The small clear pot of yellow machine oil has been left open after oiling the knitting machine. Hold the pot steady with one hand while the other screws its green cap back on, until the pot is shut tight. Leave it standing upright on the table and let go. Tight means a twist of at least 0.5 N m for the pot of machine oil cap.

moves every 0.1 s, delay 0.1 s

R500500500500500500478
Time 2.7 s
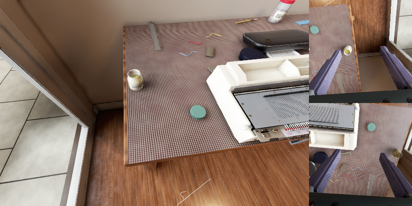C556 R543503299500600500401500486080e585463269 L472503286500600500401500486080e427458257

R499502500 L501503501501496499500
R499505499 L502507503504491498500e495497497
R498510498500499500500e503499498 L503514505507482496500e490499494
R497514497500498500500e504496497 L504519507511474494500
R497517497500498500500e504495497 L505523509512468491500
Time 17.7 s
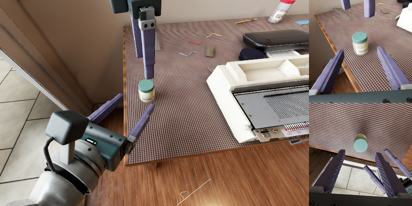C556 R497544304500600500531500405062e541486271 L491559291535534587593500463068e456520188

done
